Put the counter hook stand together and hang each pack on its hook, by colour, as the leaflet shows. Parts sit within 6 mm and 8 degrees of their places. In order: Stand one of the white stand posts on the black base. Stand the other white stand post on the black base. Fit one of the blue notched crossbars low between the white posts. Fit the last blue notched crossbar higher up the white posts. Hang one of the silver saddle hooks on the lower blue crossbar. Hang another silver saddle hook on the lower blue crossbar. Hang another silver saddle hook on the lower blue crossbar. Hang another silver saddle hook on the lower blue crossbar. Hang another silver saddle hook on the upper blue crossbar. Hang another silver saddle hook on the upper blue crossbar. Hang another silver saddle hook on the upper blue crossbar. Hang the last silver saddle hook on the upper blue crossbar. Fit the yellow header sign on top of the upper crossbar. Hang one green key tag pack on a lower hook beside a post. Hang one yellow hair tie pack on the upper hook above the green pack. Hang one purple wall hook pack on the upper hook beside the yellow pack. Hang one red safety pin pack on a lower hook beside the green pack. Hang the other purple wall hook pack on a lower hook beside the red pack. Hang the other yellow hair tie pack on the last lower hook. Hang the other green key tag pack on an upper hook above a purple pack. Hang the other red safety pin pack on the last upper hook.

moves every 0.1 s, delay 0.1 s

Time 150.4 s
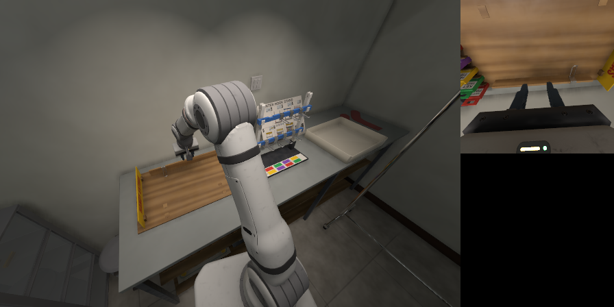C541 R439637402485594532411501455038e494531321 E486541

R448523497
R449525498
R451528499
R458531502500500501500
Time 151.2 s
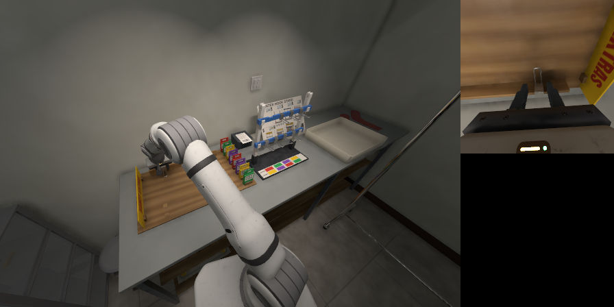C541 R403661402484594532411500455038e469554331 E486541

R500504502
hold
hold
hold
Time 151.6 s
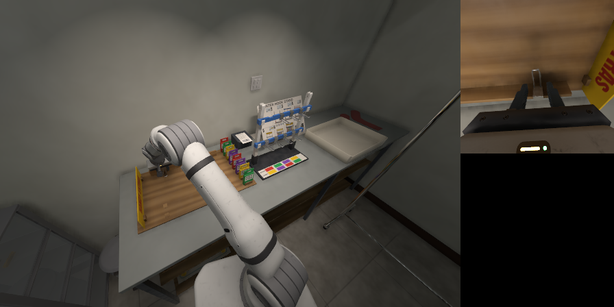C541 R402664403484593532411500455038e467557332 E486541

hold
R500504502
R499509503501500501491
R498515505
R497516506
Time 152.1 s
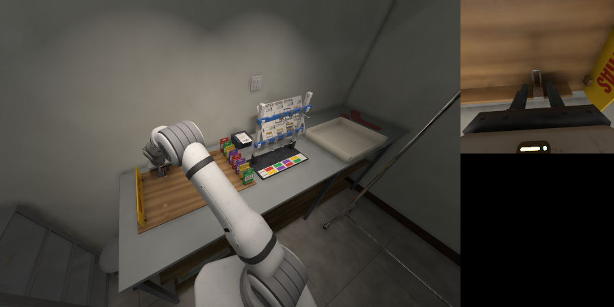C541 R401666404483593532411500455037e467558333 E486541

R497514506
R498510504
hold
hold
